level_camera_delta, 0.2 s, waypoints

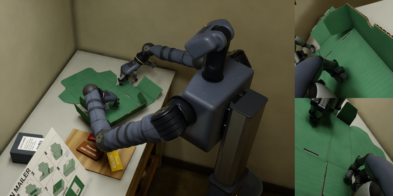R -52 1479 1706, -13 99 -6, -88 -14 -45, 28, tips 15 17 112, 16 77 112, 7 44 74, -10 40 65, -21 39 59. L -136 1468 1493, -8 99 12, -75 2 -66, 60, tips 15 -7 124, 23 -81 125, 7 -84 125, -10 -41 65, -21 -39 58. Base. Camera 1486, 3 68 73, 100 -4 0

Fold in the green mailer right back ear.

R494511499499500501496t500498500i500502500m500500501r500500501l500500501 L499517498498500500497t500496500i501498501m500501500l500500500 B500500500
